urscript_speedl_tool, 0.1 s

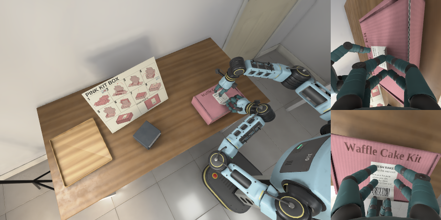R 349 778 485, 0 100 0, 75 0 66, 36, tips 19 -26 131, 19 26 131, -19 26 131, -19 -26 132. L 393 781 412, -32 71 63, 25 70 -67, 0, tips 19 6 130, 19 -7 130, -19 -2 129, -19 11 129. Base. Camera 898, 1 91 42, 100 -1 0

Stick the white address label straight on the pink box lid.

speedl(in_tool([-0.009, -0.005, 0.007, 0.00, 0.00, 0.00]), a=5) # right
rq_move(173) # right
set_thumb([0.000, 0.000, 0.000]) # right
set_index([0.000, 0.000, 0.000]) # right
set_middle([0.000, 0.000, 0.000]) # right
set_ring([0.000, 0.000, 0.000]) # right
speedl(in_tool([0.000, 0.000, 0.000, 0.00, 0.00, 0.00]), a=5) # left
rq_move(255) # left
set_thumb([-0.009, 0.001, 0.008]) # left
set_index([0.000, 0.000, 0.000]) # left
set_middle([0.000, 0.000, 0.000]) # left
set_ring([0.000, 0.000, 0.000]) # left
set_base([0.000, 0.000, 0.00])
